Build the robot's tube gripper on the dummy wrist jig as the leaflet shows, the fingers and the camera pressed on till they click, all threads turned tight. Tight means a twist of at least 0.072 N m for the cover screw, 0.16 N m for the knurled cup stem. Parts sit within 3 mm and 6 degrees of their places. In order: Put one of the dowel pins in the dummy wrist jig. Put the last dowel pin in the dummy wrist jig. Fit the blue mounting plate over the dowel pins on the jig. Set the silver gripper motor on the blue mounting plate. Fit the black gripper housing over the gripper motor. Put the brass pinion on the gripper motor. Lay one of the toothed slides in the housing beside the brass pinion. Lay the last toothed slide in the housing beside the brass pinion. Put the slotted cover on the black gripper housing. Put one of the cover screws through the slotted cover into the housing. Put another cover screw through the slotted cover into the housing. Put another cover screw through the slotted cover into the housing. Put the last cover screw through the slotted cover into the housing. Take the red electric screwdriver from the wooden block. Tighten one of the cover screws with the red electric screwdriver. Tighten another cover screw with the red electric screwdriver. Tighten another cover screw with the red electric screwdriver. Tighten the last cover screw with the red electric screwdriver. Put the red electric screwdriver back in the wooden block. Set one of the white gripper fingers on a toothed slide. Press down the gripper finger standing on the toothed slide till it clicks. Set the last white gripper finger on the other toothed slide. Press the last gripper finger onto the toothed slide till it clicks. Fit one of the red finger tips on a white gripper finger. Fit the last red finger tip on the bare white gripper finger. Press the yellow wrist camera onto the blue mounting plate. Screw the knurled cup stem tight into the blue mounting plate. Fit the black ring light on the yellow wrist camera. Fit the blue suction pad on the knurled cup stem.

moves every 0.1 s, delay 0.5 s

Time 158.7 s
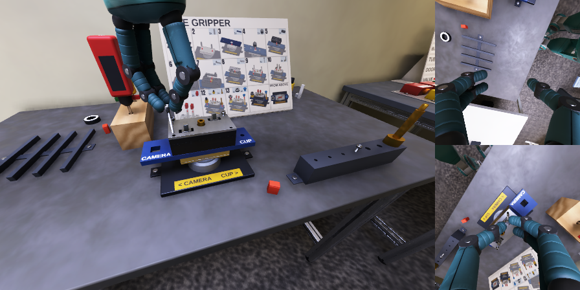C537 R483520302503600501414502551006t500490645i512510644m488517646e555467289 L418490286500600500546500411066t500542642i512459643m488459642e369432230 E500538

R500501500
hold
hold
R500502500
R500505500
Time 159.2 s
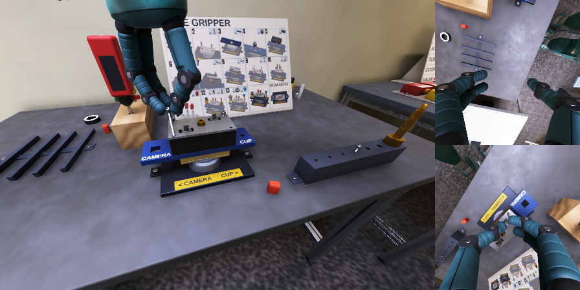C537 R483521302503600500414503551006t500490645i512510644m488517646e555467289 L418490286500600500546500411066t500542642i512459643m488459642e368432230 E500538

R500507500
R500507500
R500509500
R500511500
R500510500
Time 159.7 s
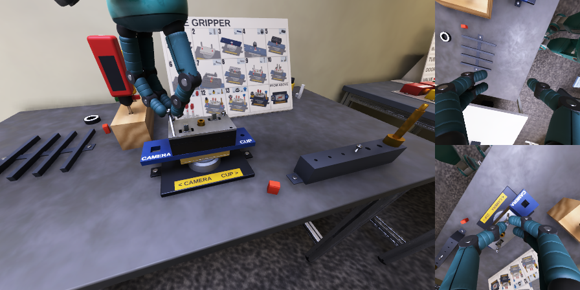C537 R483522302503600500414503551006t500490645i512510644m488517646e555468289 L418490286500600500546500411066t500542642i512459643m488459642e369432230 E500538

R500509500
R500507499
R500504499
hold
hold
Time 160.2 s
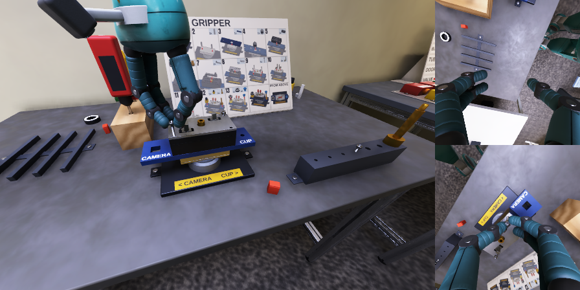C537 R483527302503600500414503551006t500490645i512510644m488517646e555471289 L418490286500600500546500411066t500542642i512459643m488459642e369432230 E500538

hold
Rt500501500i500499500
R500499500t500499500i500499500
Rt500498500i500501500m500502500
Rt500497500i500503500m500503500
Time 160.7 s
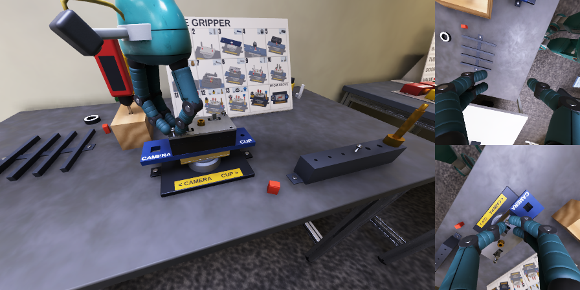C537 R483530302503600500414503551006t500490645i512510644m488517646e555472289 L418490286500600500546500411066t500542642i512459643m488459642e368432230 E500538

Rm500501500
Rt500498500m500498500
Rt500496500i500502501
R500498500i500502501
R500490500t500497500i500503501
R504483501500501500500i500502501
